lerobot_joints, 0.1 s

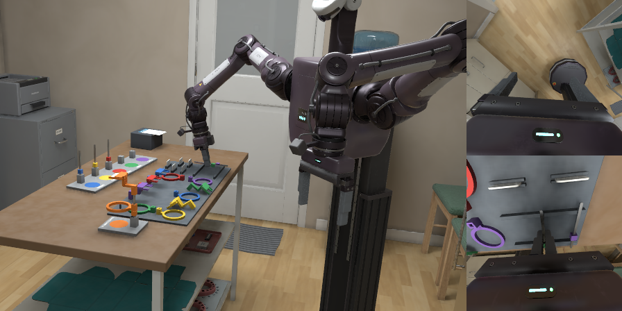R joints 34 111 -86 88 -54 26 -64, 123 -625 44, -18 18 -97, -70 -71 0, 4. L joints -17 128 17 111 -71 31 128, 424 373 272, 0 0 -100, 0 -100 0, 110. Torso joints 739. Base. Camera 1118 1087 661, -53 -80 -28, -84 53 5
{"right_j1.pos": 34.3, "right_j2.pos": 111.4, "right_j3.pos": -86.0, "right_j4.pos": 88.4, "right_j5.pos": -54.2, "right_j6.pos": 25.7, "right_j7.pos": -64.0, "right_grip.pos": 4, "left_j1.pos": -17.3, "left_j2.pos": 127.6, "left_j3.pos": 16.7, "left_j4.pos": 111.2, "left_j5.pos": -71.3, "left_j6.pos": 31.3, "left_j7.pos": 127.8, "left_grip.pos": 100, "t1.pos": 739.0, "forward.pos": 0.0, "left.pos": 0.0, "turn_left.pos": 0.0}

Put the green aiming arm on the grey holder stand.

{"right_j1.pos": 40.8, "right_j2.pos": 119.3, "right_j3.pos": -88.2, "right_j4.pos": 96.1, "right_j5.pos": -48.4, "right_j6.pos": 19.2, "right_j7.pos": -61.4, "right_grip.pos": 0, "left_j1.pos": -17.4, "left_j2.pos": 127.6, "left_j3.pos": 16.7, "left_j4.pos": 111.2, "left_j5.pos": -71.2, "left_j6.pos": 31.2, "left_j7.pos": 127.8, "left_grip.pos": 100, "t1.pos": 739.6, "forward.pos": 0.0, "left.pos": 0.1, "turn_left.pos": 0.0}
